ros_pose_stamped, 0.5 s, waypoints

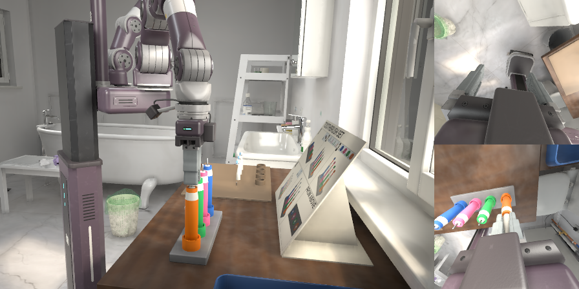R -53 -649 179, 0 0 -100, -66 -75 0, 15. L 424 284 318, 0 0 -100, 0 -100 0, 94. Base. Camera -372 -1203 370, 56 81 -19, 83 -56 3
right_pose: {position: {x: -0.0528, y: -0.6488, z: 0.1788}, orientation: {x: -0.936, y: 0.352, z: -0.001, w: 0.001}}
right_gripper: {position: 0.0149}
left_pose: {position: {x: 0.4236, y: 0.2840, z: 0.3176}, orientation: {x: 1.000, y: 0.000, z: -0.001, w: 0.001}}
left_gripper: {position: 0.0940}
base: {forward: 0.0000, left: 0.0000, turn_left: 0.000}

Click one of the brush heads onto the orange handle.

right_pose: {position: {x: -0.0522, y: -0.6461, z: 0.1658}, orientation: {x: -0.936, y: 0.352, z: -0.001, w: 0.005}}
right_gripper: {position: 0.0005}
left_pose: {position: {x: 0.4234, y: 0.2827, z: 0.3181}, orientation: {x: 1.000, y: 0.000, z: 0.000, w: 0.000}}
